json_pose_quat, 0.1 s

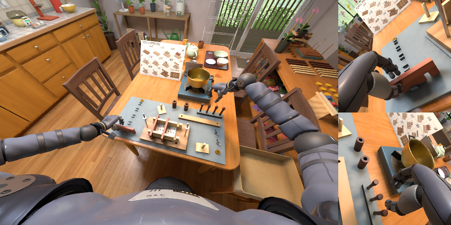R 638 -231 183, 0 0 -100, 82 57 0, 34, tips 15 22 125, 24 71 125, 6 71 126, -10 40 66, -21 39 59. L 454 347 73, 20 -4 -98, -96 18 -20, 19, tips 15 -30 125, 24 -64 126, 6 -64 126, -10 -40 66, -21 -39 60. Base. Camera 123 6 701, 59 5 -81, 8 -100 0
{"right": {"position": [0.638, -0.231, 0.183], "rotation": [0.002, 0.466, 0.885, 0.002], "gripper": 0.034, "thumb": [0.015, 0.022, 0.125], "index": [0.024, 0.071, 0.125], "middle": [0.006, 0.071, 0.126], "ring": [-0.010, 0.040, 0.066], "little": [-0.021, 0.039, 0.059]}, "left": {"position": [0.454, 0.347, 0.073], "rotation": [0.065, -0.636, 0.765, -0.078], "gripper": 0.019, "thumb": [0.015, -0.030, 0.125], "index": [0.024, -0.064, 0.126], "middle": [0.006, -0.064, 0.126], "ring": [-0.010, -0.040, 0.066], "little": [-0.021, -0.039, 0.060]}, "base": [0.000, 0.000, 0.000]}

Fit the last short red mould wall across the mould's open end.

{"right": {"index": [0.023, 0.071, 0.126], "middle": [0.006, 0.072, 0.126]}, "left": {"position": [0.455, 0.346, 0.062], "rotation": [0.068, -0.639, 0.762, -0.080], "gripper": 0.009, "thumb": [0.015, -0.035, 0.125], "index": [0.024, -0.058, 0.126], "middle": [0.006, -0.059, 0.126], "ring": [-0.010, -0.040, 0.065], "little": [-0.021, -0.039, 0.059]}}
